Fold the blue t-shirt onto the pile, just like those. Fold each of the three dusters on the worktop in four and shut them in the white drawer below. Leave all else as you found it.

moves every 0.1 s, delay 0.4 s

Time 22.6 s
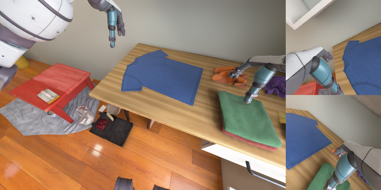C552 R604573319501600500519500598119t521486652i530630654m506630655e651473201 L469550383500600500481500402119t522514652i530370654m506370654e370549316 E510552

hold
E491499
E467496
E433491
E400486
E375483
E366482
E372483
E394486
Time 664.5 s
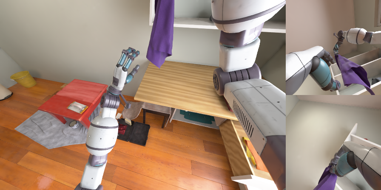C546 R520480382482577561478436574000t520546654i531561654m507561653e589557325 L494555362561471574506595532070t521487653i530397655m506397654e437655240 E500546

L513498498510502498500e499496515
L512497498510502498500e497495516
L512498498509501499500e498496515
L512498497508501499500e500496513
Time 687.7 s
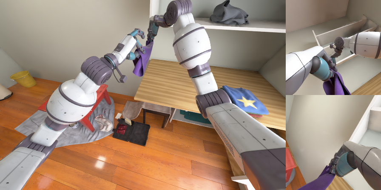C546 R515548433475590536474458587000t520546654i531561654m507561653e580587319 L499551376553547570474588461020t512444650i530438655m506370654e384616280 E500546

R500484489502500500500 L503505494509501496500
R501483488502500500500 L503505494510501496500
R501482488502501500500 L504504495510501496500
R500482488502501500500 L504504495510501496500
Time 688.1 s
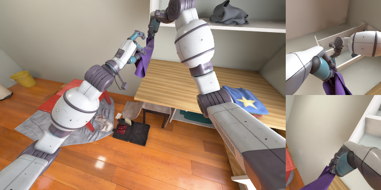C546 R516542430476589539475456586000t520546654i531561654m507561653e582585319 L500551373556537574477593472020t512444650i530438655m506370654e387623274 E500546

R500482487503500500500e506494501 L504504495510501496500
R500482486503500499500 L504504495510502496500
R500481486503501499500 L504504495511502496500
R500481485502501500500 L504504496511501496500
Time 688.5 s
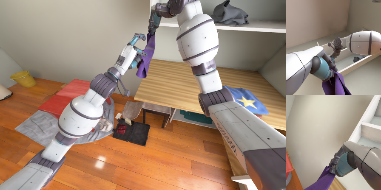C546 R516535425476588542475453585000t520546654i531561654m507561653e583584319 L502552371559523577482597485019t512444650i530438655m506369654e392631267 E500546

R500482485502500500500 L505504496511501496500
R501482485502500500500 L505503497511501496500
R501482484503501500500 L505503497511502496500
R500482484503501499500 L505503497511502496500
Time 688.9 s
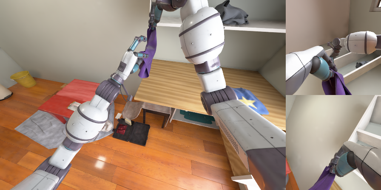C546 R516527419478586546476450583000t520546654i531561654m507561653e584582320 L503553369562508578487599500019t512444650i530438655m506369654e399638261 E500546

R499482483503500499500 L505502497511502496500
R499482483502500500500 L505502498510501496500
R500483483502501500500 L505502499510501496500
R500484484502501500500 L506502499510502496500
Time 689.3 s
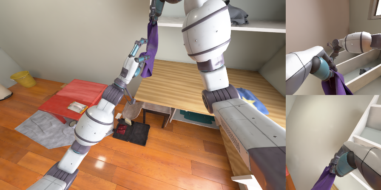C546 R516519413478584549477447581000t520546654i531561654m507561653e585580320 L505554367563492577493598516019t512443650i530438655m506369654e407643257 E500546

R500484483503500499500 L505502500510502496500
R499484483502500499500 L505501501510501496500
R499484482502500500500 L505501501510501496500
R499485482502501500500 L506501501510501496500
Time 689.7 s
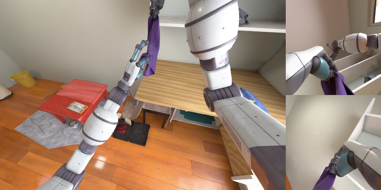C546 R516512406479582552477444579000t520546654i531561654m507561653e586577321 L507554366564476573500595531019t512443649i530439655m506369654e414646256 E500546

R499486483502501500500 L506501501509502497500
R499486483502500500500 L506500502509502497500
R499487483502500499500 L505500503508501497500
R499488484502500499500 L505500503508501497500
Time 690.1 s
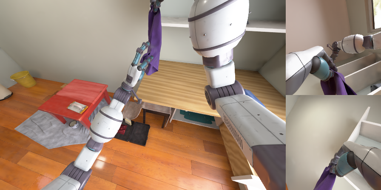C546 R516505399480581556477441577000t520546654i531561654m507561653e587575322 L509554365564462567506589545019t512443649i530439655m506369654e421647258 E500546

R499489484502501500500 L505499503508501497500
R499490485502501500500 L505499503507501498500
R499491486 L504500503506501498500e503494512
R500495491 L502499502e499495509
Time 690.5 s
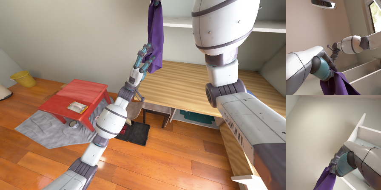C546 R515500392481579558477438575000t520546654i531561654m507561653e587572322 L512554366563451560511582556019t512443649i530439655m506369654e427646262 E500546

L501499501
R500500500 L501501500500500500500
hold
hold
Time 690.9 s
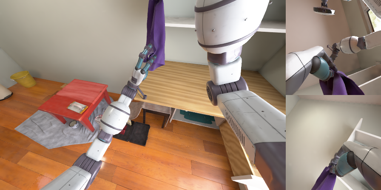C546 R515495386481577561478436574000t520546654i531561654m507561653e587570323 L513554366561442554515576564019t512443649i530439655m506369654e431645266 E500546

hold
hold
hold
hold
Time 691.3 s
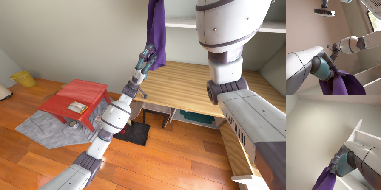C546 R515495385481577561478437574000t520546654i531561654m507561653e587569323 L514553367561441553516575565019t512443649i530439655m506369654e431644267 E500546

hold
hold
hold
Lt511504501i499505497m500526503
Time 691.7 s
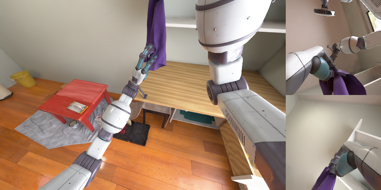C546 R515495385481577561478437574000t520546654i531561654m507561653e587569323 L514553367561441553516575565019t512443649i530439655m506369654e431644267 E500546

Lt512533504i499471497m500546500
Lt515537504i499466497
Lt513533502i499465497
Lt500504500i500494501
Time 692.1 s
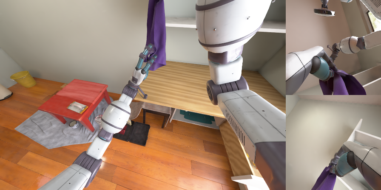C546 R515495385481577561478437574000t520546654i531561654m507561653e587569323 L514553367561441553516575565018t512443649i530439655m506371655e431644267 E500546

Lt495492500i501508503
Lt495489500i501512503
hold
Li500501500m500502500
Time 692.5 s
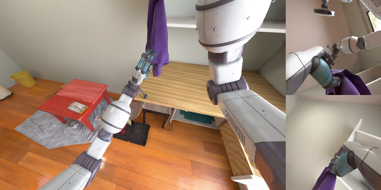C546 R515495385481577561478437574000t520546654i531561654m507561653e587569323 L514553367561441553516575565051t527480653i529404651m506415655e431644267 E500546

Lt501487497i500506498m500506498
Lt500499500i500501500m500499500
Lm500498500
Lm500497501
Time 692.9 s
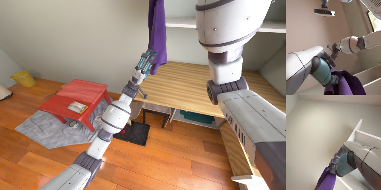C546 R515495385481577561478437574000t520546654i531561654m507561653e587569323 L514553367561441553516575565034t522470653i530415655m506415654e431644267 E500546

Li500499500
hold
hold
hold
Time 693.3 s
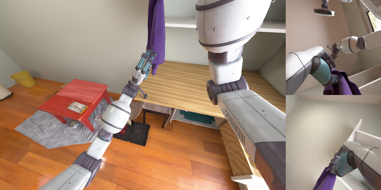C546 R515495385481577561478437574000t520546654i531561654m507561653e587569323 L514553367561441553516575565031t522467653i530417655m506416654e431644267 E500546

hold
hold
hold
hold
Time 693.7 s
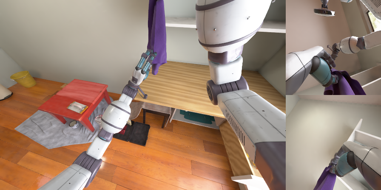C546 R515495385481577561478437574000t520546654i531561654m507561653e587569323 L514553367561441553516575565032t522468653i530416655m506416654e431644267 E500546

hold
hold
hold
hold
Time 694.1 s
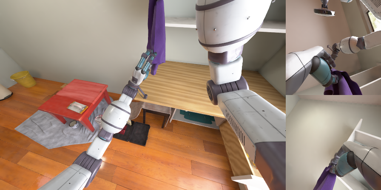C546 R515495385481577561478437574000t520546654i531561654m507561653e587569323 L514553367561441553516575565032t522468653i530416655m506416654e431644267 E500546

hold
hold
hold
hold
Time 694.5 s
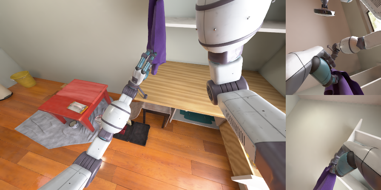C546 R515495385481577561478437574000t520546654i531561654m507561653e587569323 L514553367561441553516575565032t522468653i530416655m506416654e431644267 E500546

hold
hold
hold
hold
hold
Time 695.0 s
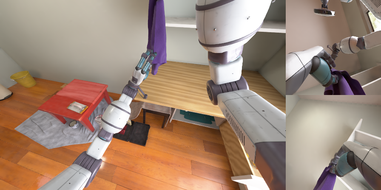C546 R515495385481577561478437574000t520546654i531561654m507561653e587569323 L514553367561441553516575565032t522468653i530416655m506416654e431644267 E500546

hold
hold
hold
L502499499t500497500i500503500m500503500e496499501
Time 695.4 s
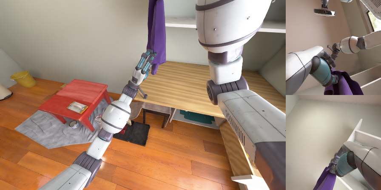C546 R515495385481577561478437574000t520546654i531561654m507561653e587569323 L514553367561441553516575565032t522468653i530416655m506416654e431644267 E500546

L504499497t500493499i500504499m500502499e494498502
L505499495t500498500i500501500m500501500e493498501
L505499494t500497500i500502500m500501500e493498500
L505499493t500494498i500504499m500503499
L505498493t501489497i500508498m500504499
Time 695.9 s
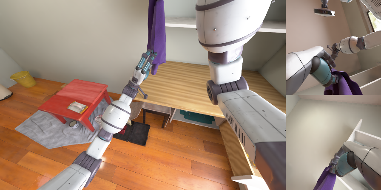C546 R515495385481577561478437574000t520546654i531561654m507561653e587569323 L514553366561441553516575565029t522467653i530418655m506417654e431644268 E500546

L505498492t500493498i500505499
L504498492t500499500i500501500
L503499492t500503501i500498501
R500500500501500500500 L503498491t500504502m500500501
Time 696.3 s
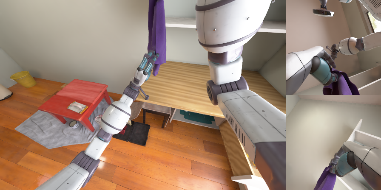C546 R515495385481577561478437574000t520546654i531561654m507561653e587569323 L516553364561441553516575564019t522460652i530422654m506420653e428644268 E500546

L502497491t500504501i500498501
R500500500 L501497491
L501497491500501500500
L500497492
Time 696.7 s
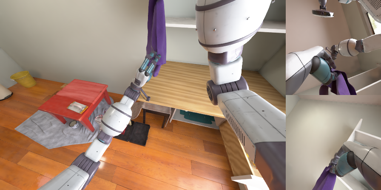C546 R515495385481577561478436574000t520546654i531561654m507561653e587569323 L518552360561441553516575564015t522458651i530424654m506421653e429645266 E500546

L500498493t500501501
L499498494
hold
Lt500503500i500497500m500498500
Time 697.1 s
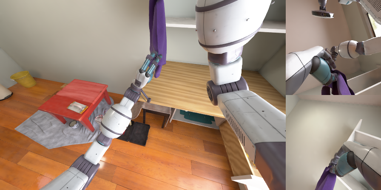C546 R515495385481577561478436574000t520546654i531561654m507561653e587570323 L518551357561441553516575564019t522461652i530423654m506421654e428646264 E500546

Li500496500m500497500
L500500500t500503500
hold
hold
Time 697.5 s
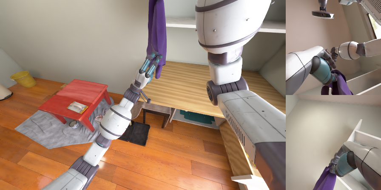C546 R515495385481577561478436574000t520546654i531561654m507561653e587570323 L518550355561441553516575564020t522462653i530422654m506421654e428646263 E500546

hold
hold
hold
hold
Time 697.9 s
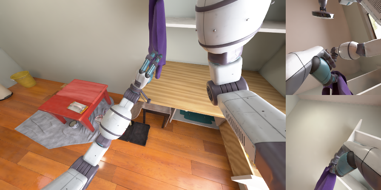C546 R515495385481577561478436574000t520546654i531561654m507561653e587570323 L518550355561441553516575564026t521465653i530419654m506418654e428646263 E500546

hold
hold
hold
hold
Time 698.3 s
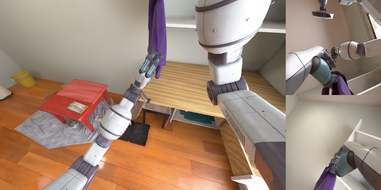C546 R515495385481577561478436574000t520546654i531561654m507561653e587570323 L518550355561441553516575564026t521465653i530419654m506418654e428646263 E500546

hold
hold
R500498500 L500504501t500503500i500497500m500498500
R500496499 L499508502t500506500i500494500m500494500
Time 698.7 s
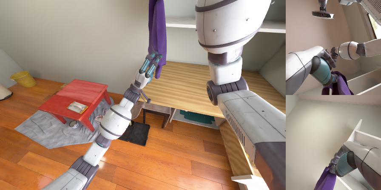C546 R515495385481577561478436574000t520546654i531561654m507561653e587570323 L518550355561441553516575564026t521465653i530419654m506418654e428646263 E500546

R501495499 L499511503t500509500i500491500m500491500
R501495499 L498512503t500510500i500490500m500490500
R501494499 L499513502
R501494499 L498514503t500504500
R501494498 L498514502
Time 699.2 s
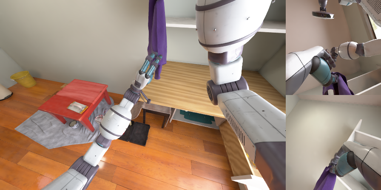C546 R515494385481577561478436574000t520546654i531561654m507561653e587569323 L518552355561441553516575564032t521468653i530416654m506416654e427646262 E500546

R501494498 L498515502499499499500
R501493498 L498516501497499498500
R502493498 L498516500496500497500e499504491
R502492498 L497515499496500496500e494502493
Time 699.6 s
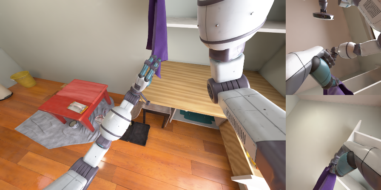C546 R515492385481577561478436573000t520546654i531561654m507561653e587567324 L517557356561441553516575564051t521477653i530406654m506406654e427647261 E500546

R501492498 L497515499496500496500e498503491
R501493498 L497515499495500496500e504505487
R502493498 L497515499495500495500e508506485
R503493498 L497515499496499495500
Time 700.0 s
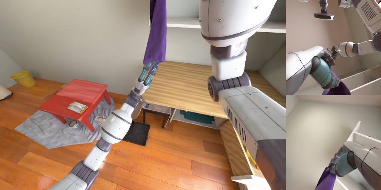C546 R516489384481577561478436574000t520546654i531561654m507561653e587565324 L516564357560442555518576562052t521478653i530406654m506406654e428648257 E500546

R503493498 L497515498496499496500
R503494498 L497514498495500496500e503505487
R502493498 L497512498495500496500e499504490
R502494498 L497511497496499496500e498502492
